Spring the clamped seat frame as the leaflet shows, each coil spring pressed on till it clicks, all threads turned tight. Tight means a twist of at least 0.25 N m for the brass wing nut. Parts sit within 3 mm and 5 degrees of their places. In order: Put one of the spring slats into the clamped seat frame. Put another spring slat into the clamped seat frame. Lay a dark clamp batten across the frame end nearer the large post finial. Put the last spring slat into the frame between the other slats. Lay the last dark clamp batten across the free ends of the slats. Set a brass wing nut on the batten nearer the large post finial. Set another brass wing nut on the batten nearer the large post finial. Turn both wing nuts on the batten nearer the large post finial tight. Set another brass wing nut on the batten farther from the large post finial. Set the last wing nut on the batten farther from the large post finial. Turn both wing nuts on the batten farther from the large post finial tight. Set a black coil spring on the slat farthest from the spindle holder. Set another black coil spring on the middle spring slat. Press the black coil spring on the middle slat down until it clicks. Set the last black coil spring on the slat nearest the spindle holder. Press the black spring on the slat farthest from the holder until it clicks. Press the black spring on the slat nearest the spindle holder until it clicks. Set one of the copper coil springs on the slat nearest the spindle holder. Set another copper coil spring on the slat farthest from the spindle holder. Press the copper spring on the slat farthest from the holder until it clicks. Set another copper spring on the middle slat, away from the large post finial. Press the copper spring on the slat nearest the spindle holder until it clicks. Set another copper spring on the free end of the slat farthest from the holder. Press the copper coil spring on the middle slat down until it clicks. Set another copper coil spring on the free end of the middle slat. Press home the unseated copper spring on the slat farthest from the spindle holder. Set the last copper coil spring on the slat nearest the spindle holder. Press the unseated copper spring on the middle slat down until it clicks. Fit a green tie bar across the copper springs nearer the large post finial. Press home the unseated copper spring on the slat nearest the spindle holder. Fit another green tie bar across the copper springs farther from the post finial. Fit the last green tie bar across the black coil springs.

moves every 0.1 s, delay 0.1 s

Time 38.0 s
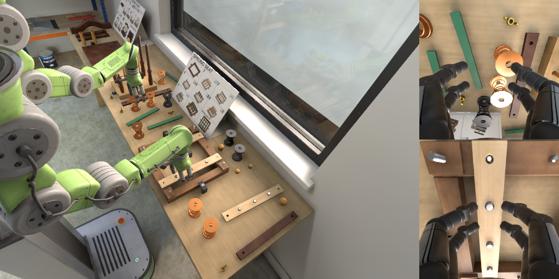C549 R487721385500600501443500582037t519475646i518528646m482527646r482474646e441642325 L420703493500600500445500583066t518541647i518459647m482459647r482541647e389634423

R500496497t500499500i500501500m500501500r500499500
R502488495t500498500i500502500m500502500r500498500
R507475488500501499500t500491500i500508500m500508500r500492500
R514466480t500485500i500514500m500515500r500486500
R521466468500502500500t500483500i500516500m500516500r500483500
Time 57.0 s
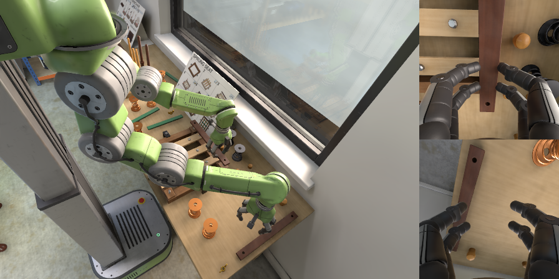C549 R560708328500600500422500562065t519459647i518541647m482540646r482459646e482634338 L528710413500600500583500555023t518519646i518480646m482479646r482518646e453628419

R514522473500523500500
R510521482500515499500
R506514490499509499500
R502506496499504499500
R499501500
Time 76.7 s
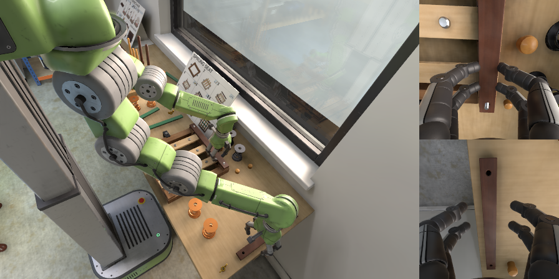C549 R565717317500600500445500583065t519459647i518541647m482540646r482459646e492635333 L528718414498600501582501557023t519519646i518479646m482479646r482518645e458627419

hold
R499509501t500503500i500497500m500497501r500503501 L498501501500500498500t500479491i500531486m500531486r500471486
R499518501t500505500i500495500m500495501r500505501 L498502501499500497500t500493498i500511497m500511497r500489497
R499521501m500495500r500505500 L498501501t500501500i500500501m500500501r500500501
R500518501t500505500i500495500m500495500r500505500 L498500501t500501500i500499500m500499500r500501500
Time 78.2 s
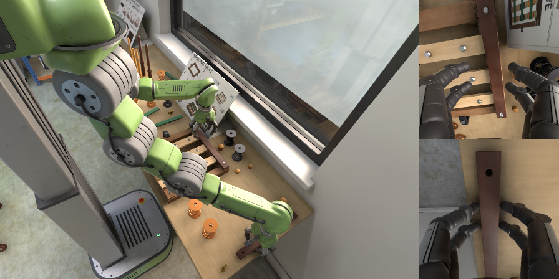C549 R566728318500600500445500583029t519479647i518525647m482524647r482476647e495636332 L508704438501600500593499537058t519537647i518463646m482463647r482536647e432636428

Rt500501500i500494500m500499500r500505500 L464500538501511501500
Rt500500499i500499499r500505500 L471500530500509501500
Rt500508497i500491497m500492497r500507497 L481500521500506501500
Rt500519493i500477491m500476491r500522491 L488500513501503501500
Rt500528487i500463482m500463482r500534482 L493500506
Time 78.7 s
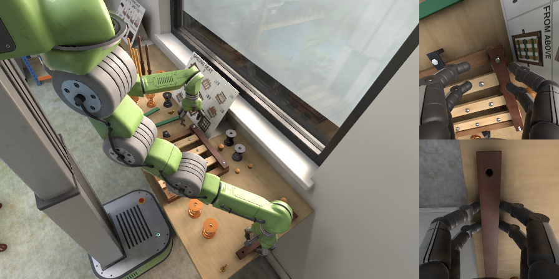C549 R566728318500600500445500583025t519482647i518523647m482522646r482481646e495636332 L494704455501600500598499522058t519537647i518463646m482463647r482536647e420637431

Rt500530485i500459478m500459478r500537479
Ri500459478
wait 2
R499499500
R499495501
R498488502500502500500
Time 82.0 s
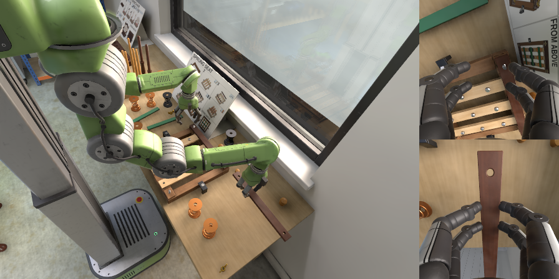C549 R554704363500600500583500556023t519483647i518522646m482521646r482482646e476639350 L487704458500600501598500522058t519537647i518463646m482463647r482536647e412638434

B473539499
B469544499
B465549500
B463553500
B460557499
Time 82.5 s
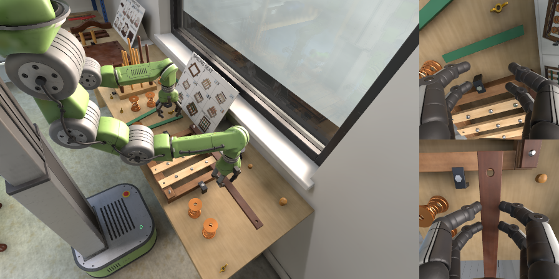C549 R527703374500600500583500556023t519483647i518522646m482521646r482482646e450639360 L460704468500600501598500521058t519537647i518463646m482463647r482536647e386638444

B459559499
B457561500
B457561500
B457560500
B459558499
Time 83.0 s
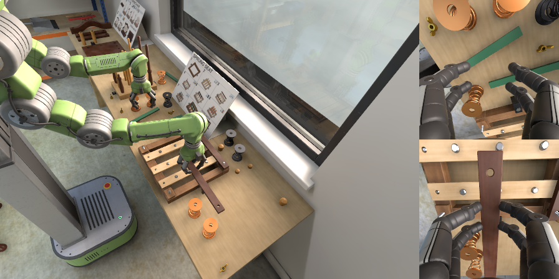C549 R495703386500600500583500555023t519483647i518522646m482521646r482482646e422639371 L428704481500600500598500521058t519537647i518463646m482463647r482536647e358638455

B461556499
B463553499
B466548500
B470543500
B474537500
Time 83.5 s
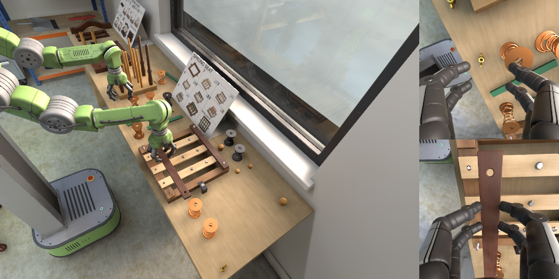C549 R461703400500600500583500555023t519483647i518522646m482521646r482482646e386639386 L395704494501600500598499521058t519537647i518463646m482463647r482536647e322638470

B478531500
B483524500
B489516500
B494508500
hold
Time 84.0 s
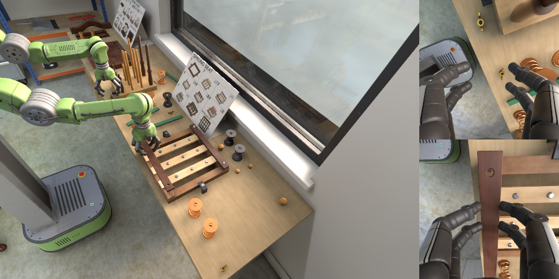C549 R449703405500600500583500555023t519483647i518522646m482521646r482482646e373639391 L382704499501600500598499521058t519537647i518463646m482463647r482536647e309638475

hold
hold
hold
hold
hold
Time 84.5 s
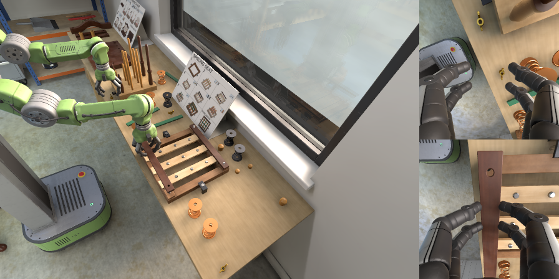C549 R450703404500600500583500555023t519483647i518522646m482521646r482482646e373639391 L383704499500600501598500521058t519537647i518463646m482463647r482536647e309638475

hold
hold
hold
R500502501 L495499499
R500505502 L488499499
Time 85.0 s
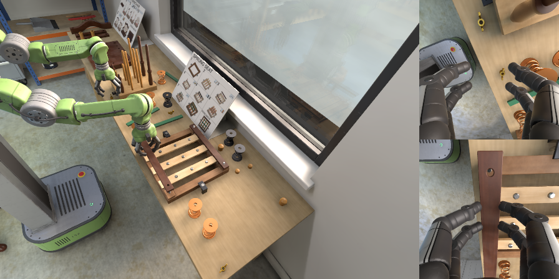C549 R449704404500600500583500555023t519483647i518522646m482521646r482482646e373639391 L382704499500600501598500521058t519537647i518463646m482463647r482536647e308638475

R499511502 L476500499
R499514502 L467501503
R498513501 L463505516
R499508501 L467511529
R499504500 L480521536
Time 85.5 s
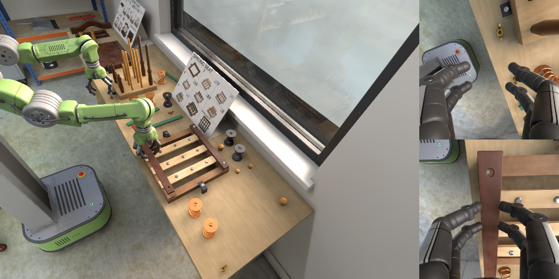C549 R449710405500600500583500555023t519483647i518522646m482521646r482482646e374640391 L368706505501600500598499521058t519537647i518463646m482463647r482536647e297639473

L495526536500500501500
L502523528
L503516517
L501507507
hold
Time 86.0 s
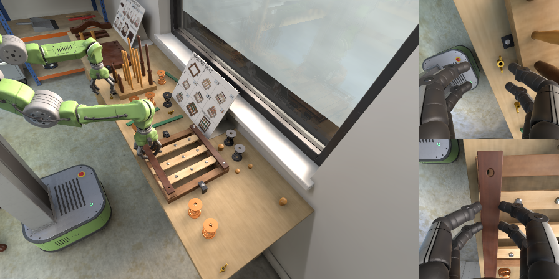C549 R450710405500600500583500555023t519483647i518522646m482521646r482482646e374641391 L368716517499600500598501521058t519537647i518463646m482463647r482536647e302641477

hold
hold
L500500500
hold
R499500500500499500500
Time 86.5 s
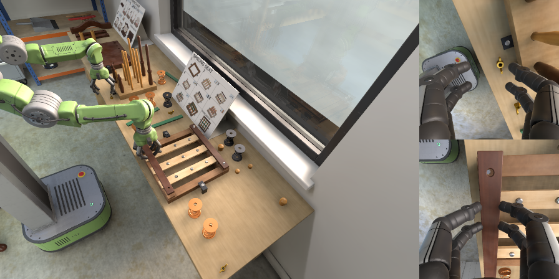C549 R450710405500600500583500555023t519483647i518522646m482521646r482482646e374641391 L368716517500600500598500521058t519537647i518463646m482463647r482536647e302641477

R499500499500498500500
R498501499500498500500
R498502499
R499504500
R499504500
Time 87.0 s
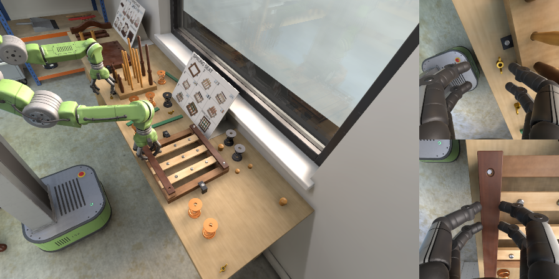C549 R449712405500600500582500557023t519483647i518522646m482521646r482482646e374641391 L368716517500600500598500521058t519537647i518463646m482463647r482536647e302641477

R499505500
R499505500
R499505500
R499505500
R500505500
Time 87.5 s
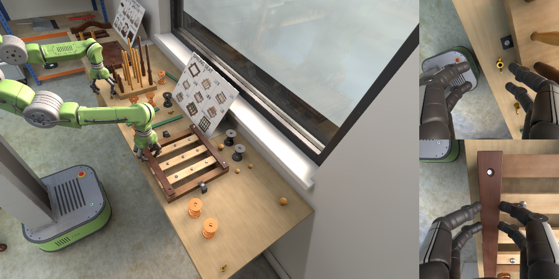C549 R449715405499600500582500557023t519483647i518522646m482521646r482482646e374641391 L368716517500600500598500521058t519537647i518463646m482463647r482536647e302641477

R500505500
R499505500
R499505500
R500504500
R500502500
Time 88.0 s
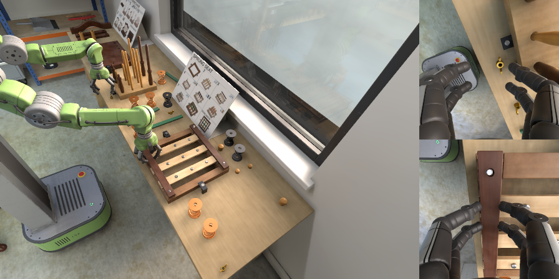C549 R449718405499600500582500557023t519482647i518522646m482521646r482482646e375642391 L368716517500600500598500521058t519537647i518463646m482463647r482536647e302641477

hold
hold
L499500500500499500500
L499502500500497500500
L500504500500495500500
L500506499500495500500
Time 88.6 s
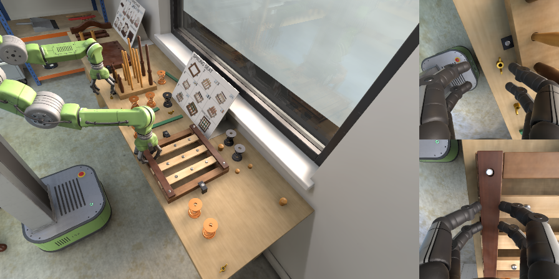C549 R449718405500600500582500557023t519482647i518522646m482521646r482482646e375642391 L368716517500600500597500523058t519537647i518463646m482463647r482536647e302641477

L500506499500495500500
L500506499500494499500
L500505500500494499500
L499505500500494500500
L500505500500494500500
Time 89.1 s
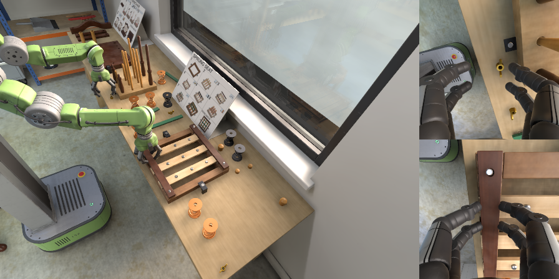C549 R449718405500600500582500557023t519482647i518522646m482521646r482482646e375642391 L368719517500600500595500533058t519537647i518463646m482463647r482536647e303642478

L500506499
L500506499500498500500
L499506499500498500500
L500505500
L499505500
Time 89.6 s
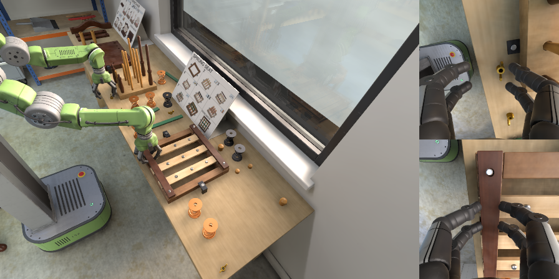C549 R449718405500600500582500557023t519482647i518522646m482521646r482482646e375642391 L368723516500600500592500539058t519537647i518463646m482463647r482536647e304643478

L499505500500499500500
L499506500
L500506500
L499506500
hold
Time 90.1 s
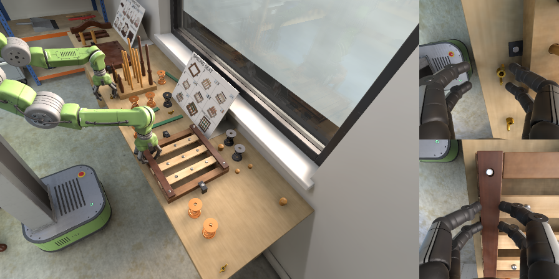C549 R449718405500600500582500557023t519482647i518522646m482521646r482482646e375642391 L368726517500600500592500540058t519537647i518463646m482463647r482536647e304643478

L499501500
hold
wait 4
L500500501
hold
L500499500
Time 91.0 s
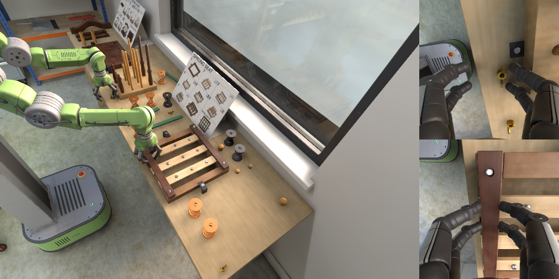C549 R449718405500600500582500557023t519482647i518522646m482521646r482482646e375642391 L368727517500600500592500540058t519537647i518463646m482463647r482536647e304644479

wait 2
R499500500t499519492i501472488m501473488r501526488 L499501500500500499500t500496500i500504501m500504500r500496500
R499501500t500505498i500493498m500493498r500507498 Lt500495500m500505500r500495500
R499500500t500499500i500501500m500501500r500499500 Lt500495500i500505500m500505500r500495500
R499499500t500499500m500501500r500499500 Lt500495500i500505500m500506500r500495500
R498494501500498500500t500499500i500502500m500502500r500499500 Lt500495500i500505500m500506500r500495500
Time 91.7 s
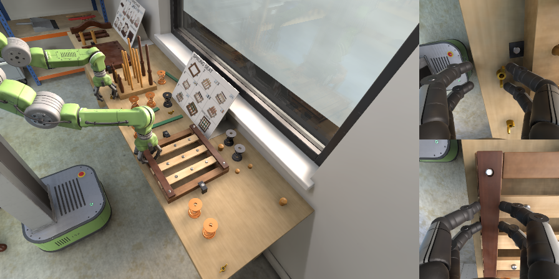C549 R449718405500600500582500557027t519480647i518523647m482523647r482479646e375642391 L368727517501600500592500540049t519532647i518467647m482468647r482532647e304644478

R496488504500496500500t500498500i500502500m500502500r500499500 Lt500495500i500505500m500506500r500495500
R491476510500490500500t500492500i500506500m500506500r500494500 Lt500495500i500505500m500506500r500495500
R485469517500484500500t500486499i500511500m500511500r500487500 Lt500495500i500505500m500506500r500495500
R479469525500476500500t500486500i500513500m500513500r500485500 Lt500495500i500505500m500506500r500495500
R475476531500470500500i500508500m500508500r500490500 Lt500495500i500505500m500506500r500495500
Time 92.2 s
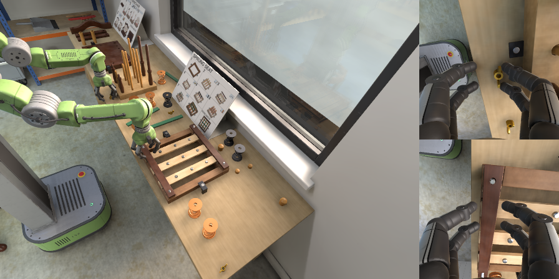C549 R446708410500600500571499570046t519469647i518531647m482531647r482471647e369641392 L369727517500600500592500540034t519524647i518475647m482476647r482525647e304644478

R472486536500465500500t500496500m500504500r500495500 Lt500495500i500505500m500506500r500495500
R470494538500463501500 Lt500495500i500505500m500506500r500495500
R469499539500462501500 Lt500495500i500505500m500506500r500495500
R470499539500462501500 Lt500495500i500505500m500506500r500495500
R470499538500463500500 Lt500495500i500505500m500506500r500495500
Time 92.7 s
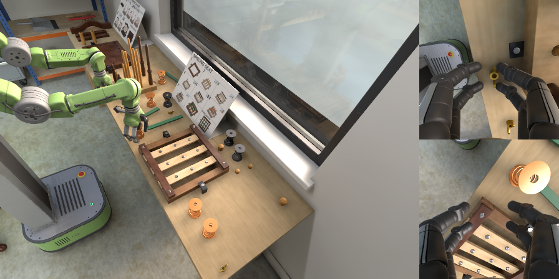C549 R433703428500600500522500598057t519463647i518537647m482536647r482464647e363641395 L368727517500600500592500540020t519517647i518481647m482484647r482518647e304644478

R469499538501463500500 Lt500495500i500505500m500506500r500494500
R469499538501463501500 Lt500495500i500505500m500506500r500494500
R470499538501463501500 Lt500495500i500505500m500506500r500494500
R470500538500463500500 Lt500495500i500505500r500494500
R470500538501463500500 Lt500495500i500506500m500502499r500499500
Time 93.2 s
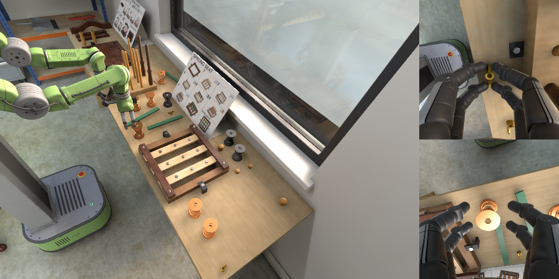C549 R417703450500600500451500587058t519463647i518537647m482536647r482463647e358640401 L368727517500600500592500540004t519509647i518489647m482493648r482511647e304644478

R470499538501463500500e498493514 Lt500499500i500503500e501501501
R470498538501463500500 L499500499t500490495i500515493m500518491r500483492
R470499538500463500500 Lt500480488i500529482m500531481r500469482
R470501538500463501500 Lt500473482i500537473m500539472r500461473
R470505538501463501500 Lt500474483i500536474
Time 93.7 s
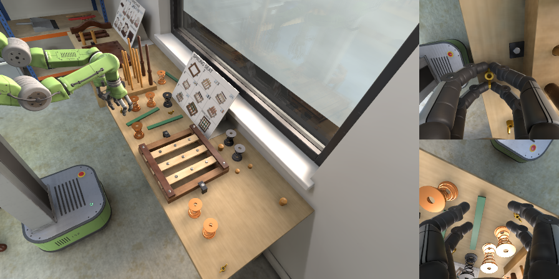C549 R404703468501600499410501544058t519463647i518537647m482536647r482463647e357638407 L368727517500600500592500540000t519506646i518492647m482494647r482509647e304644478

R472511535501465501500 Li500536475
R476520530501470500500 Lt500475484
R480527524501476500500
R486525516501484500500
R492517509501490500500 L500498499
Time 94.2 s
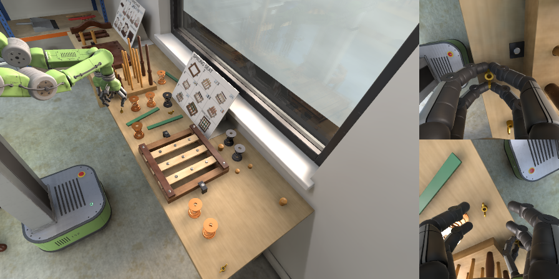C549 R391711486500600499401500488058t519463647i518537647m482536647r482463647e357636418 L368727517500600500592500540000t519505646i518492646m482495646r482508646e304644478

R497508503 L500494499
L499488499500499500500
R499499499501500500500 L499477499500497500500
L500466499500494500500
L501456501500488500500
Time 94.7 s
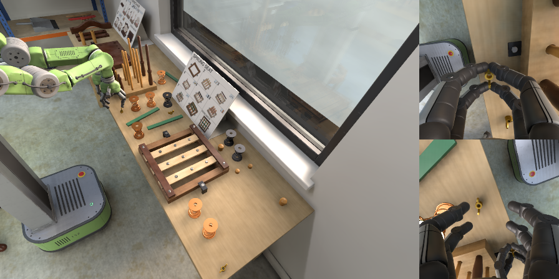C549 R389716489500600500402500479058t519463647i518537647m482536647r482463647e357637421 L368722517501600500591500542000t519505646i518492646m482495646r482508646e303643478

L501451502500481500500
L502448503499473501500
Re501501501 L502448504499467501500e507484505
L503449505499463501500
L503453504499462501500
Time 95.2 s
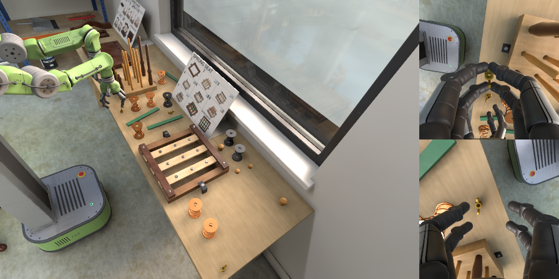C549 R389716489500600500402500479058t519463647i518537647m482536647r482463647e357637421 L369698518501600500569499572000t519505646i518492646m482495646r482508646e303638478

L503463504500462501500
L503473504500461501500
L503485504499461500500
L503493505499462500500
L503498505500462500500
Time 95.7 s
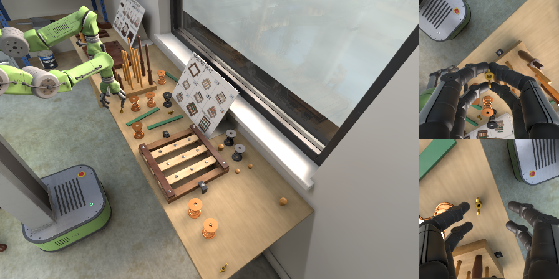C549 R389715489500600500402500479058t519463647i518537647m482536647r482463647e357637421 L371681521501600500508500600000t519505646i518492646m482495646r482508646e306634480

L503498505500463501500
L503499504500463500500
L502500504500463500500
L502499504500463500500
L502498504500464500500
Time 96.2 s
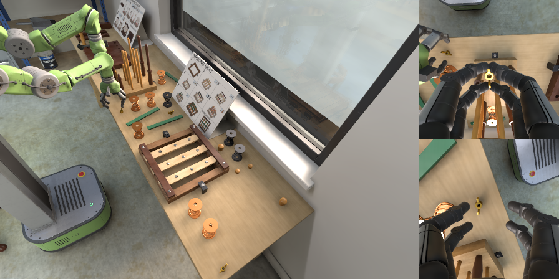C549 R389716489500600500402500479058t519463647i518537647m482536647r482463647e357637421 L373681524500600500445500583000t519505646i518492646m482495646r482508646e309636483

L502499503500470500500
L502499502500476500500
L501500501500483500500
L500499500500490499500
L500499499500495499500
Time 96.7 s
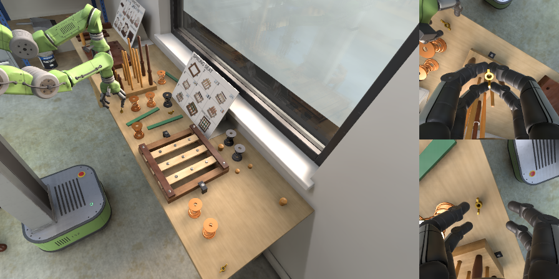C549 R389716489500600500402500479058t519463647i518537647m482536647r482463647e357637421 L374681526500600500411500545000t519505646i518492646m482495646r482508646e311638484

hold
hold
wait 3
R500500498 L499499498
hold
hold
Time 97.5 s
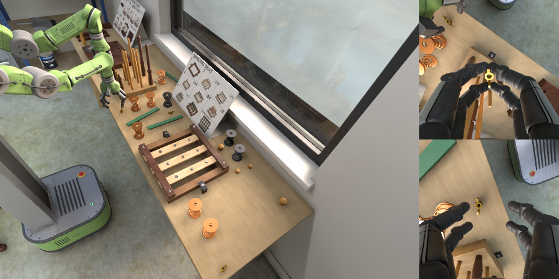C549 R389716489500600500402500479058t519463647i518537647m482536647r482463647e357637420 L374681526501600500410501543000t519505646i518492646m482495646r482508646e311638484

hold
R500500499
R500503499
R500505499 Lt499475484m500537474r500463475
R501505499
R501505500
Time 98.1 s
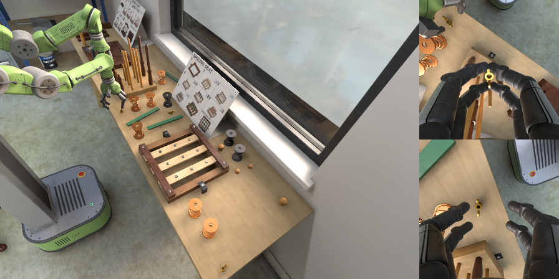C549 R389717489500600500402500479058t519463647i518537647m482536647r482463647e357637421 L374681526501600500410501543000t519505646i518492646m482495646r482508646e311638484

R500505499501501500500
R500505499
R501505500
R500505500
R500505499
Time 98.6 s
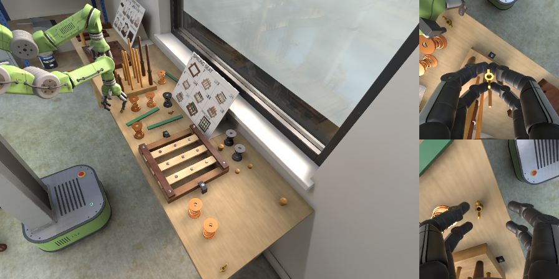C549 R390720489500600501402500479058t519463647i518537647m482536647r482463647e358638421 L374681526501600500410501543000t518505646i518492646m482495647r482508646e311638484

R500505499
R500506499
R499506499
R499505499
R500504500
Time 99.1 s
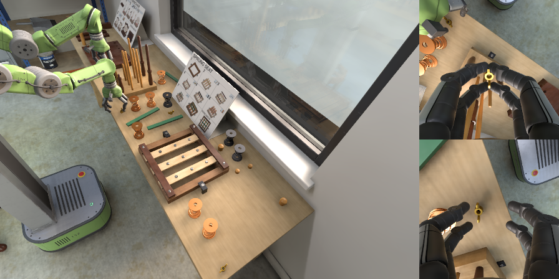C549 R390724489500600500402500479058t519463647i518537647m482536647r482463647e358638422 L374681526501600500410501543000t518505646i518492646m482495647r482508646e311638484

R500505499
R500506499
R500505499
R500502499
hold
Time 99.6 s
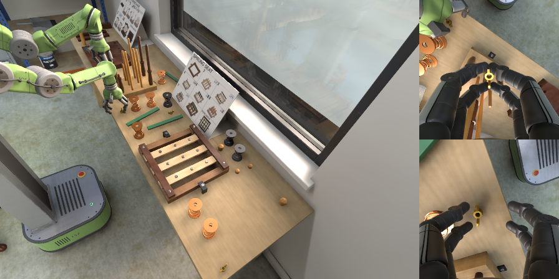C549 R390726490500600500402500479058t519463647i518537647m482536647r482463647e359638423 L374681526501600500410501543000t518505646i518492646m482495647r482508646e311638484

hold
Rt500501500i500499500m500499500r500501500
R499500499t500505500i500495500m500495500r500505500
R499501500499501500500
Rt500505500i500495500m500495500r500505500
Rt500505500i500495500m500495500r500505500
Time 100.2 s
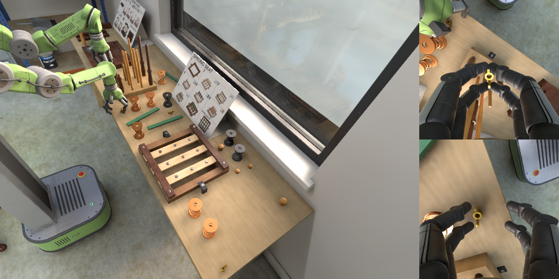C549 R390727489500600500402500480051t519467647i518534647m482533647r482467647e359638424 L374681526501600500410501543000t518505646i518492646m482495647r482508646e311638484

Rt500505500i500495500m500495500r500505500
Rt500505500i500494500m500495500r500505500
Rt500505500i500494500m500495500r500505500
Rt500505500i500494500m500495500r500505500
Rt500505500i500494500m500495500r500505500
